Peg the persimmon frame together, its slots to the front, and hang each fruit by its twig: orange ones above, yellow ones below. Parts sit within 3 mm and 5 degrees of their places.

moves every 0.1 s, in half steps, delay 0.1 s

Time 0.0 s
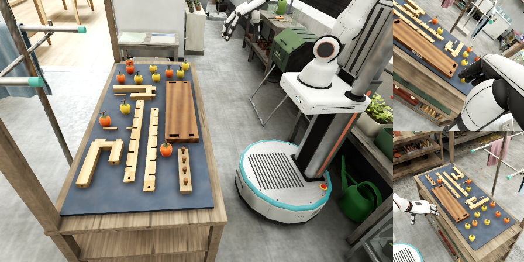C540 R568595551499600500401499488136t521485675i530648677m506649678r482650673l460647646e677503498

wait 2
Ri501500500m501500500r500485502l500497502
Ri503500500m502500500r501441491l502469509
Ri503500500m503500500r502416458l509424494
Rr503430424l511414454
Rr501468434l507445436
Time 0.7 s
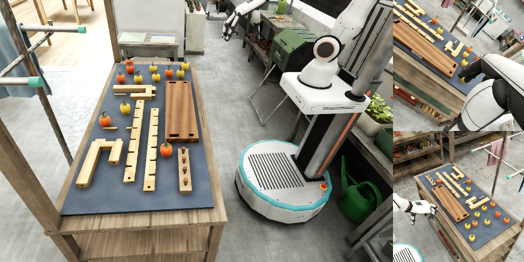C540 R568595551499600500401499488136t521485675i533648677m508649678r484562630l468570638e678503498

Rr501494465l501486451
Ri501500500r501500492l499502478
Rr501500498l500502493
Rl501500497 B504500500
Rl501500498 B513499500
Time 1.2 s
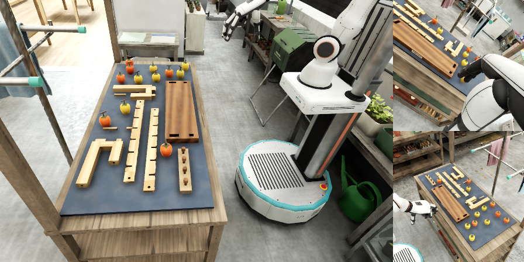C540 R568595551499600500401499488136t521484675i534648677m509649678r486557595l469556587e677503498

Rl501500498 B526498500
B539497500
B549497500
B556497500
B560496501
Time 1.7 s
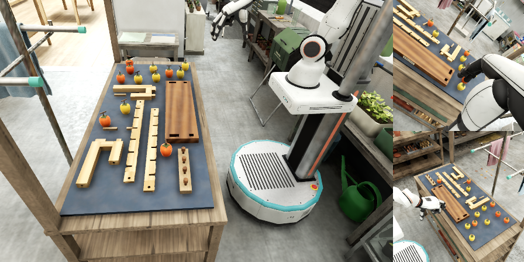C540 R545595549499600500401499488136t521484675i534648677m509649678r486557594l470556585e655503497

B562496501
B560496500
B556496500
B549497500
B540497500
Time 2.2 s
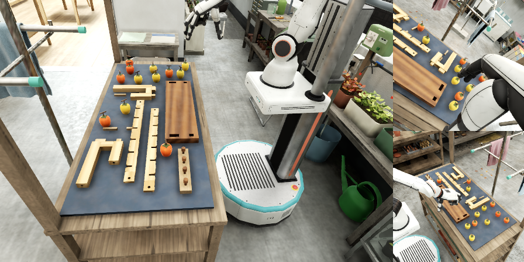C540 R513595548500600500401500488136t521484675i534648677m509649678r486557594l470556585e623503495

B529498500
B516499500
hold
hold
hold
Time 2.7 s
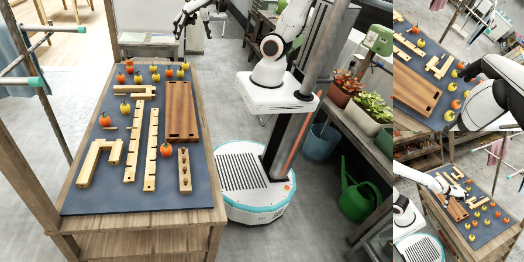C540 R505595547500600500401500488136t521484675i534648677m509649678r486557594l470556585e615503495

hold
hold
hold
hold
R489506481t500505501i500492501m500495500
R475512459t500510501i500486501m500489500
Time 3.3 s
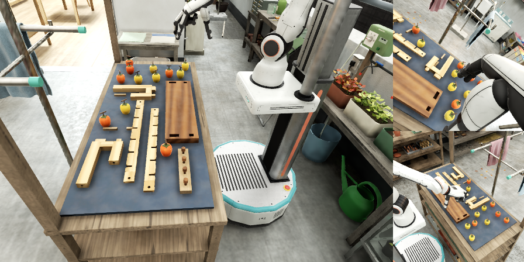C540 R505595547499600500401499488136t521484675i534648677m509649678r486557594l470556585e615503495

R461520439t500511501i500486500m500488500
R453524425t500513500i500489500m500488500
R449528414501502502500t500512500i500488500m500488500
R446530409t500512500i500487500m500488500
R443530408t500513500i500488500m500488500
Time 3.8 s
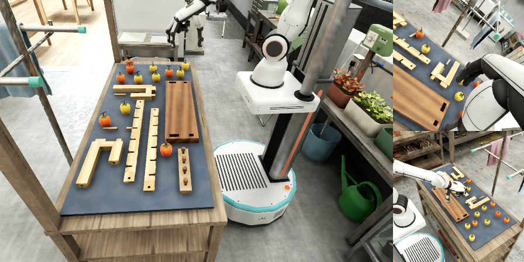C540 R493602528501600501401501489102t522504676i534625678m509630678r486557594l470556585e614502503

R444528410t500512500i500488500m500488500
R443528408498502504500t500511500i500488500m500488500
R446528409t500510500i500488500m500488500
R445530407t500510500i500495500m500488500
R445530407t500509500i500496500m500495500
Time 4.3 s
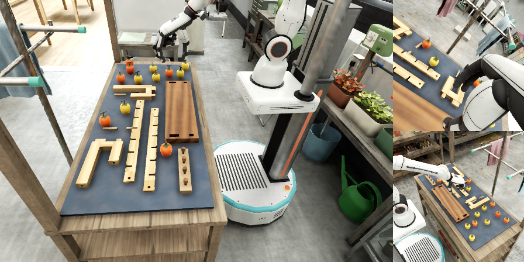C540 R478610503501600501400501490066t521521677i534606678m509611678r486557594l470556585e600500508

R443528408t500502500m500496500
R443528408t500503500
R445530407t500501500i500498500m500498500r500500499
R447530410498502504500t500509499i499495499m500495499r500501497l500500497
R446530409t500501500i500499500m500499500r500501500l500500499
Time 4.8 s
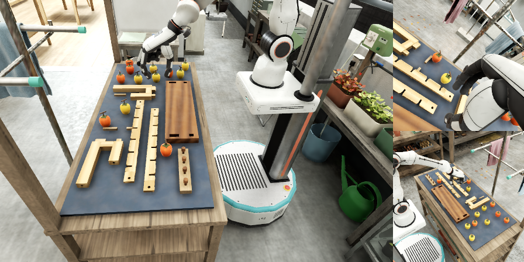C540 R463618478500600501400501490054t522528677i534603678m509604678r486557594l470556585e579502504

R444528410i500502500r500500501l500500501
R444528410
R445530411498502501500t500499500
R444530412
R444528412
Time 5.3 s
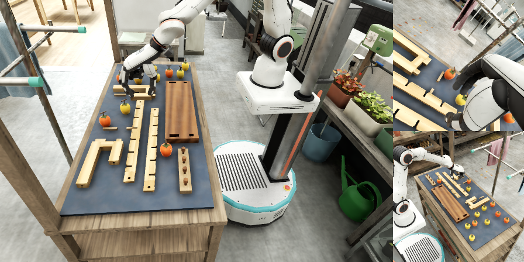C540 R448627453501600501400501492053t521529676i534604678m509604678r486557594l469556585e559510492

R445526414
R444528412498502504500
R444528412
R445528414
R445528414
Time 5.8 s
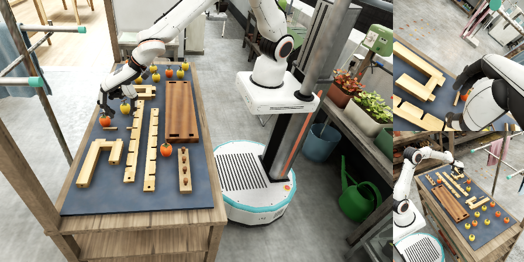C540 R432635428501600500400501493053t521529676i534604678m509604678r486557594l469556585e544525478

R445528414499502503500
R444526417
R445526419
R450528425498502505500
R456532435
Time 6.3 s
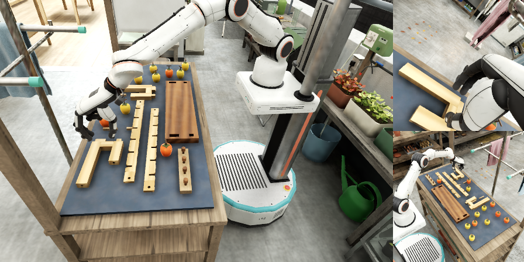C540 R418643404501600500400501494053t521529676i534604678m509604678r486557594l469556585e531550464

R472534458
R486532483
R495518498
hold
R499498503
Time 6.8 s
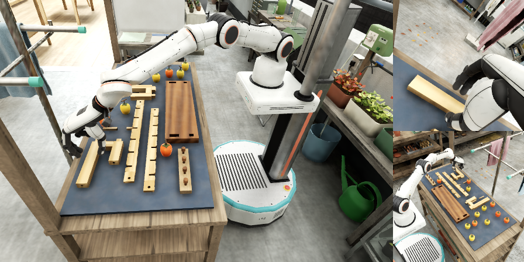C540 R412651396500600500400500494053t521529676i534604678m509604678r486557594l469556585e528562460

hold
hold
hold
hold
R504496502
R505494504
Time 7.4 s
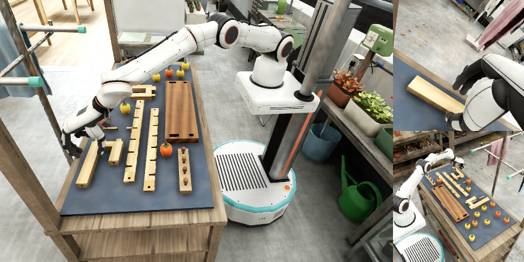C540 R412651396499600500400499494053t521529676i534604678m509604678r486557594l469556585e528562460

hold
hold
hold
R497516502499500498500
R493532504499502498500t500505500i500498500m500498500r500500499l501500499
